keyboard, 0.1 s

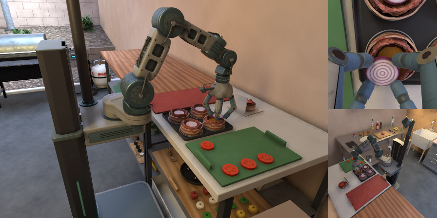R 256 455 886, 1 100 0, 36 0 93, 46, tips 0 -33 157, 33 0 157, 0 33 157, -33 0 157. Base. Camera 527, 0 44 90, 100 -1 0

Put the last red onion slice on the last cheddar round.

> a3 f1 w3 x14
